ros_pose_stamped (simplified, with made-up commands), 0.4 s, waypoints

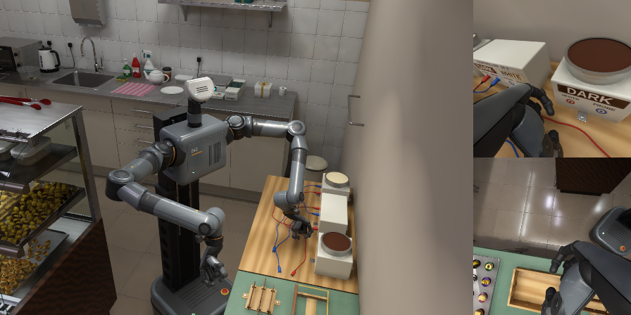R 605 -344 251, 81 -10 -58, -59 -20 -78, 13, tips 17 26 108, 26 67 109, 6 44 75, -13 40 67. L 550 217 78, 32 -29 -90, -22 -95 23, 13, tips 17 -26 108, 26 -67 109, 6 -44 75, -13 -40 67. Base. Camera 1265 -940 1254, -62 61 -49, 69 72 3
right_pose: {position: {x: 0.6045, y: -0.3436, z: 0.2508}, orientation: {x: -0.675, y: 0.578, z: -0.381, w: 0.254}}
right_gripper: {position: 0.0127}
right_thumb: {thumb_x: 0.0170, thumb_y: 0.0262, thumb_z: 0.1077}
right_index: {index_x: 0.0258, index_y: 0.0668, index_z: 0.1092}
right_middle: {middle_x: 0.0056, middle_y: 0.0440, middle_z: 0.0750}
right_ring: {ring_x: -0.0131, ring_y: 0.0402, ring_z: 0.0667}
left_pose: {position: {x: 0.5501, y: 0.2171, z: 0.0783}, orientation: {x: 0.971, y: -0.091, z: 0.177, w: 0.133}}
left_gripper: {position: 0.0132}
left_thumb: {thumb_x: 0.0171, thumb_y: -0.0257, thumb_z: 0.1078}
left_index: {index_x: 0.0258, index_y: -0.0671, index_z: 0.1089}
left_middle: {middle_x: 0.0056, middle_y: -0.0438, middle_z: 0.0750}
left_ring: {ring_x: -0.0131, ring_y: -0.0400, ring_z: 0.0666}
base: {forward: 0.0000, left: 0.0000, turn_left: 0.000}

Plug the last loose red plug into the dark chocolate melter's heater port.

right_pose: {position: {x: 0.6045, y: -0.3437, z: 0.2508}, orientation: {x: -0.675, y: 0.578, z: -0.381, w: 0.254}}
right_gripper: {position: 0.0134}
right_thumb: {thumb_x: 0.0170, thumb_y: 0.0261, thumb_z: 0.1076}
right_index: {index_x: 0.0256, index_y: 0.0662, index_z: 0.1091}
right_middle: {middle_x: 0.0056, middle_y: 0.0437, middle_z: 0.0750}
right_ring: {ring_x: -0.0133, ring_y: 0.0403, ring_z: 0.0664}
left_pose: {position: {x: 0.5763, y: 0.1657, z: 0.0609}, orientation: {x: 0.939, y: -0.295, z: 0.141, w: 0.105}}
left_gripper: {position: 0.0137}
left_thumb: {thumb_x: 0.0172, thumb_y: -0.0258, thumb_z: 0.1081}
left_index: {index_x: 0.0258, index_y: -0.0678, index_z: 0.1088}
left_middle: {middle_x: 0.0056, middle_y: -0.0435, middle_z: 0.0745}
left_ring: {ring_x: -0.0134, ring_y: -0.0396, ring_z: 0.0666}
